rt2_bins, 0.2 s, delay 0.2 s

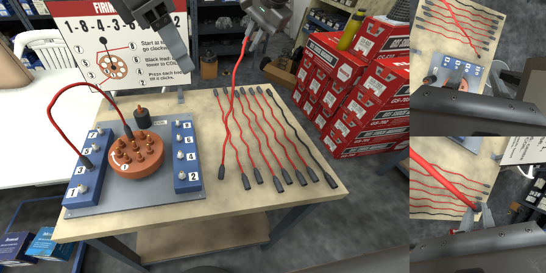R 653 -244 301, 38 12 -92, 76 52 38, 18. L 434 -34 378, 2 -40 -91, -100 -6 0, 56. Base. Head -10 48. Camera 128 -15 512, 66 -12 -74, -18 -98 0

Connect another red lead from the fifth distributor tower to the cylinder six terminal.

0 113 112 124 146 143 112 255 131 114 97 134 129 128 125 128 128 128 128 128
